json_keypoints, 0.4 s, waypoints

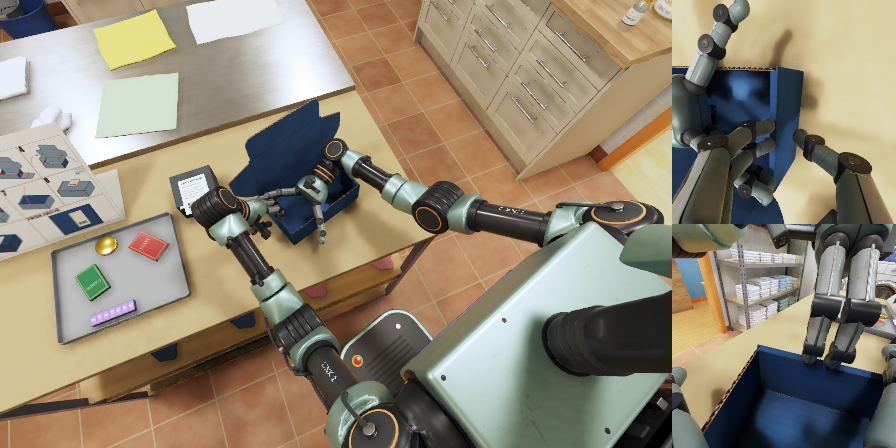R 552 103 957, -24 92 -32, 94 30 14, 126, tips 0 -102 125, 12 100 130, -12 104 127. L 586 133 965, 4 -45 -89, -4 89 -45, 19, tips 0 18 146, 12 -18 146, -12 -18 146. Base. Camera 189 236 1780, 31 -26 -91, -61 -79 2
{"right": {"points": [581.4, -6.5, 995.5, 483.5, 81.7, 946.7, 621.4, 125.3, 967.6], "thumb": [0.0, -102.4, 125.3], "index": [11.5, 100.2, 130.0], "middle": [-11.5, 103.9, 127.2]}, "left": {"points": [581.4, 187.3, 1071.8, 585.0, 150.9, 955.8, 586.6, 115.9, 973.5], "thumb": [0.0, 18.5, 145.7], "index": [11.5, -18.0, 145.8], "middle": [-11.5, -17.8, 145.9]}, "base": [0.0, 0.0, 0.000]}

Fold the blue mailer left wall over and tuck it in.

{"right": {"points": [587.6, -19.8, 1033.9, 484.4, 68.1, 997.2, 624.1, 110.8, 997.2], "thumb": [0.0, -102.6, 125.0], "index": [11.5, 101.9, 128.4], "middle": [-11.5, 97.9, 131.3]}, "left": {"points": [595.6, 198.0, 1106.8, 596.2, 176.8, 979.0, 603.4, 93.7, 1030.3], "thumb": [0.0, 44.8, 145.8], "index": [11.5, -49.7, 145.9], "middle": [-11.5, -49.3, 146.0]}, "base": [0.0, 0.3, -0.001]}
